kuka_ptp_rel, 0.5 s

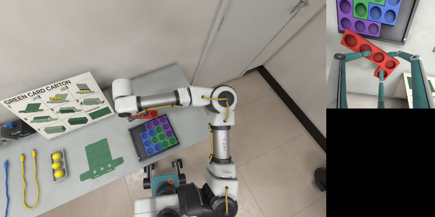R joints 129 11 -90 104 112 -88 5, 540 119 899, 1 0 -100, 4 100 1, 63, tips 0 -40 198, 26 16 198, -36 24 199. Torso joints 155. Base. Camera 275 -9 1639, 36 -4 -93, -11 -99 0

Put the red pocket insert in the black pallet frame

PTP_REL {A1 5.52, A2 -1.01, A3 -1.81, A4 7.41, A5 4.54, A6 5.69, A7 37.71}
GRIP(47.9)
SET_index({index_x 1.7, index_y 1.4, index_z 1.4})
SET_middle({middle_x -1.4, middle_y -1.1, middle_z 0.0})
SET_torso({t1 1.2})
